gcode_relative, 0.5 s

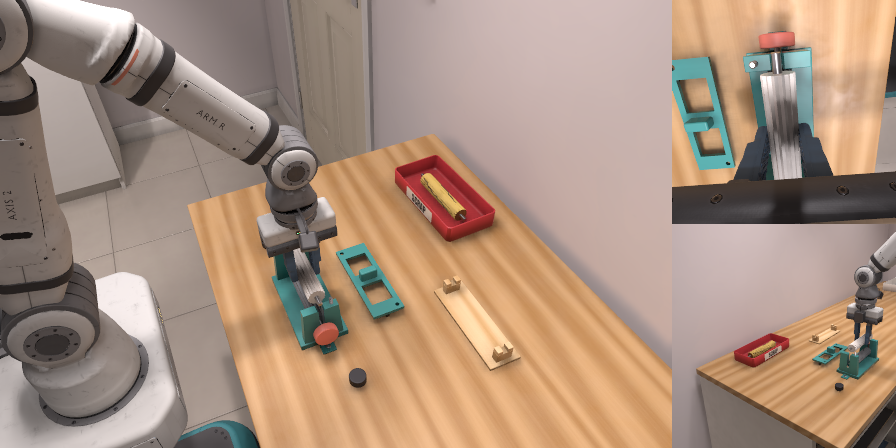R 417 -9 104, 0 1 -100, -100 4 0, 27. Base. Camera 258 -594 750, 26 69 -68, 91 -41 -7

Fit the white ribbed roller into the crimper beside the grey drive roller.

G91 G1 X0.3 Y0.0 Z-29.6 A0.0 B0.0 C0.0 S0.5
